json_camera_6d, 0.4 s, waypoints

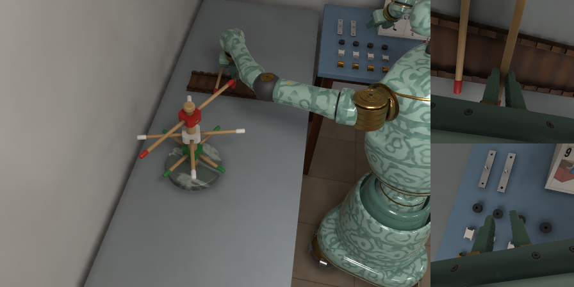R 661 -498 1780, -20 10 98, 96 -17 21, 25. L 83 -274 1722, 10 49 86, 98 11 -18, 11. Base. Camera 1232, -1 -63 -77
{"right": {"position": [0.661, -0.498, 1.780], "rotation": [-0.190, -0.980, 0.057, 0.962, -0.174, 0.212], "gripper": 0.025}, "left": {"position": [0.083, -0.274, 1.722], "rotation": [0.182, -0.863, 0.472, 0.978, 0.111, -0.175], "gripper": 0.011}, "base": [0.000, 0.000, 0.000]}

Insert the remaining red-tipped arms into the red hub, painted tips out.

{"right": {"position": [0.704, -0.491, 1.776], "rotation": [0.027, -0.979, 0.203, 0.986, 0.060, 0.157], "gripper": 0.025}, "left": {"position": [0.159, -0.326, 1.641], "rotation": [0.096, -0.876, 0.472, 0.857, -0.168, -0.488], "gripper": 0.000}, "base": [0.000, 0.000, 0.000]}
